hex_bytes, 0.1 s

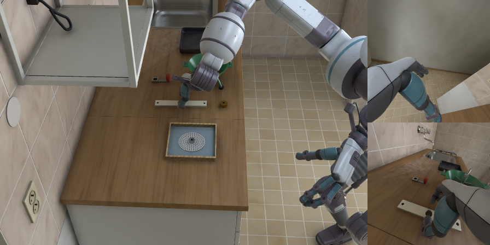R -44 1195 1414, -34 94 1, 5 1 100, 26, tips 25 26 133, 25 90 135, 9 55 87. L 312 997 833, -80 59 14, 5 -17 98, 119, tips 21 14 152, 30 -130 154, 6 -130 154. Base. Camera 1216, -2 68 73, 100 3 0

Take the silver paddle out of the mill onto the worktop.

83B8446E38077FF7EBC82800800800800800800800800800800800800800800800000800800800800800800800800800800800800
